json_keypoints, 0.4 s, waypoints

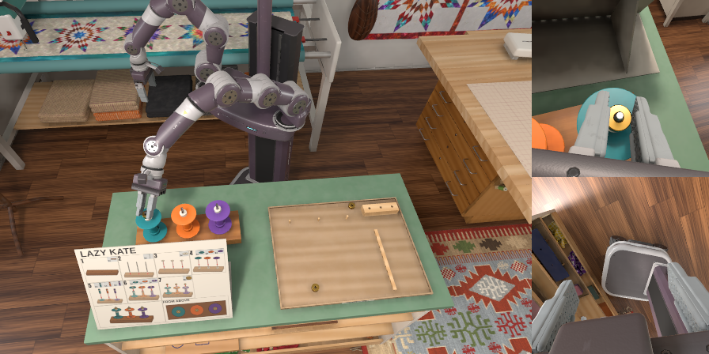R 205 -419 1030, 0 0 -100, -93 -38 0, 94. L 679 -17 1040, 69 16 -71, 24 -97 1, 24. Base. Camera 993 588 2021, -53 -28 -80, -50 87 2
{"right": {"points": [205.3, -418.7, 1150.2, 257.9, -397.4, 1030.0, 152.3, -440.5, 1030.3]}, "left": {"points": [596.4, -35.7, 1125.0, 684.2, -38.1, 1040.3, 673.6, 4.9, 1039.7]}, "base": [0.0, 0.0, 0.000]}

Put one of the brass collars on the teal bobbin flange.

{"right": {"points": [204.9, -418.5, 1150.2, 257.6, -397.4, 1030.1, 152.0, -440.4, 1030.3]}, "left": {"points": [595.9, -35.1, 1120.3, 680.9, -26.0, 1035.5, 676.0, -6.2, 1035.2]}, "base": [0.1, 0.2, -0.001]}
